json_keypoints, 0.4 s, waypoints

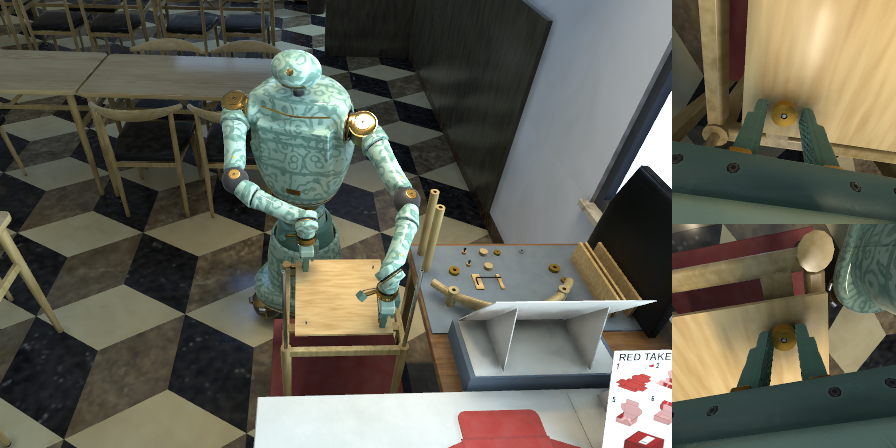R 407 131 744, 1 0 -100, -93 -38 0, 25. L 567 446 745, 0 0 -100, -96 -27 0, 34. Base. Camera 1570 494 1976, -75 -17 -65, -26 97 5
{"right": {"points": [406.2, 131.5, 863.7, 427.6, 139.4, 743.8, 386.2, 122.5, 743.6]}, "left": {"points": [567.1, 446.3, 864.9, 541.0, 438.7, 744.9, 593.5, 453.1, 744.9]}, "base": [0.0, 0.0, 0.000]}

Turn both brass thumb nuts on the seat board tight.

{"right": {"points": [405.4, 130.9, 863.5, 415.5, 126.9, 743.6, 397.7, 135.9, 743.4]}, "left": {"points": [566.2, 446.6, 865.1, 556.7, 444.8, 745.1, 576.8, 447.9, 745.1]}, "base": [0.2, -0.6, 0.000]}
